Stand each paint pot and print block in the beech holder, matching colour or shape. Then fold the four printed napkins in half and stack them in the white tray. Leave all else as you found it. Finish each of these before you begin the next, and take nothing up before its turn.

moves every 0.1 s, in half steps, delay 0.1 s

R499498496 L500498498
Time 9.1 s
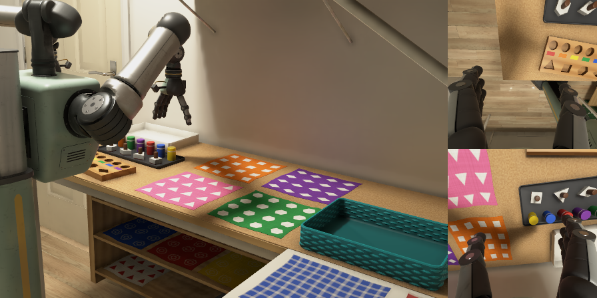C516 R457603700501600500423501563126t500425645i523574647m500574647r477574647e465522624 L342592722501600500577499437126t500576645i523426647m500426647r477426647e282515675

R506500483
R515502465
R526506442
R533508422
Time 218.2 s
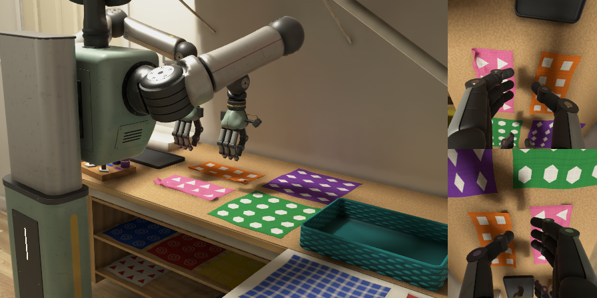C516 R512618644500600501442501419029t500476645i523523646m500523646r477522646e539521579 L475620670500600500558499581029t500524645i523477646m500478647r477478646e408521689

hold
hold
hold
B500499499
R498498498 B502491496
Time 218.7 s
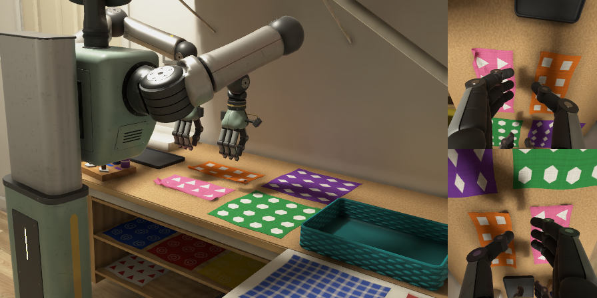C516 R512619644500600500442501419029t500476645i523523646m500523646r477522646e539521579 L475619671501600500558500581029t500524645i523477646m500478647r477478646e408520689

B506478489
L503500493500500502500 B510463481
L511500490 B512452475
L509498493 B513447473
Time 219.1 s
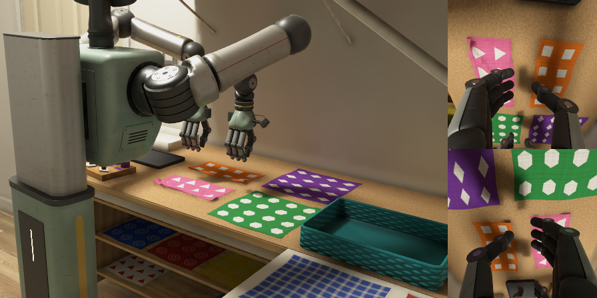C516 R522618637501600500439501421029t500476645i523523646m500523646r477522646e547521571 L485619665501600500561500579029t500524645i523477646m500478647r477478646e421520685

B512449474
R490496501500500500500 B510457478
B507470484
R490496503 B503486492
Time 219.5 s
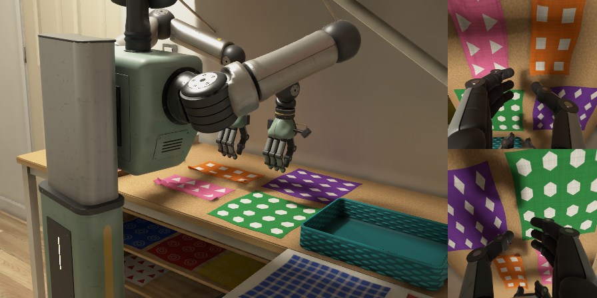C516 R549619617500600501433500426029t500476645i523523646m500523646r477522646e568521550 L515619647499600500567500574029t500524645i523477646m500478647r477478646e450520674

hold
hold
hold
hold
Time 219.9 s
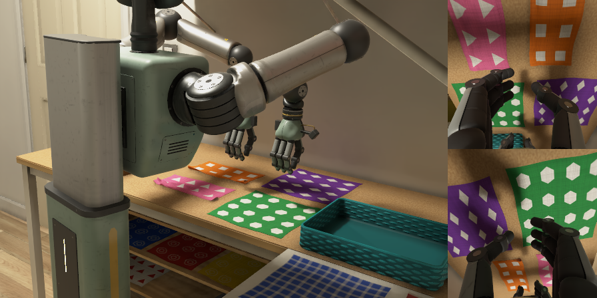C516 R552618614500600500432500427029t500476645i523523646m500523646r477522646e570521546 L518619645500600500568500573029t500524645i523477646m500478647r477478646e454520672

hold
hold
hold
hold
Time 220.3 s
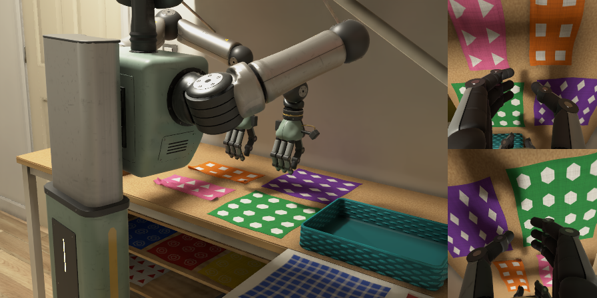C516 R553619614500600500432500427029t500476645i523523646m500523646r477522646e571521546 L519619645500600500568500573029t500524645i523477646m500478647r477478646e455520672

hold
R515502506t500499500i500501500m500501500r500501500 L513502504t500501500i500499500m500499500r500498500
R532504514500498500500t500495500i500504500m500504500r500505500 L530504510500498500500t500505500i500495500m500495500r500495500
R549508519500496500500t500492500i500508500m500508500r500508500 L545508518500496500500t500508500i500492500m500492500r500492500
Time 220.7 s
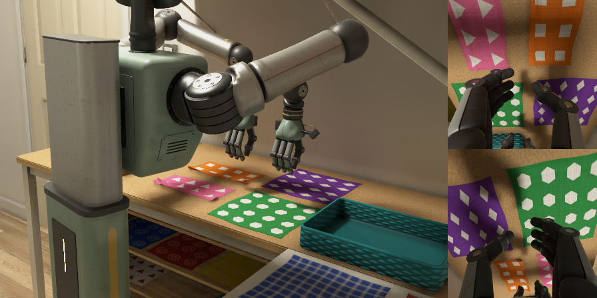C516 R553619614500600500432500427029t500476645i523523646m500523646r477522646e571521546 L520620645500600500568500573029t500525645i523477646m500477647r477477646e456521671

R560510526500494500500t500489500i500510500m500510500r500511500 L555508520500494500500t500511500i500490500m500489500r500490500
R565510529t500489500i500511500m500511500r500511500 L560510522t500511500i500490500m500489500r500490500
R565510529500496500500 L560510524500496500500m500493500
R563510527500494498500 L558510524502494498500
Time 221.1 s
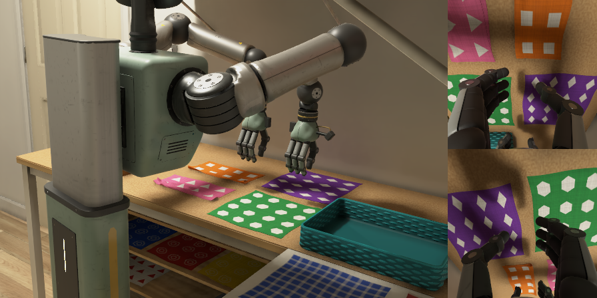C516 R566621620500600500434500425049t500466645i523533646m500533647r477533647e570524550 L531622650499600500566501575050t500534645i523467646m500467647r477467646e464524667

R563508527502494498500 L558510522502494498500r500498500
R563510527502496500500 L558510522500496500500
R563512529500496500500 L558512524500496500500
R559520532500496498500 L555518528
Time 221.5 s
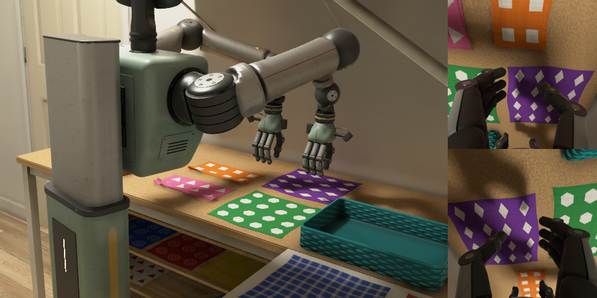C516 R580623627499600500437500422057t500462645i523537646m500537647r477537646e568527556 L545624656499600500563501578057t500538645i523464646m500464647r477464646e474528660

R552528535 L547528534502498498500
R544536538 L542538536
R534544538 L534546538500498500500
R520550527 L522550527
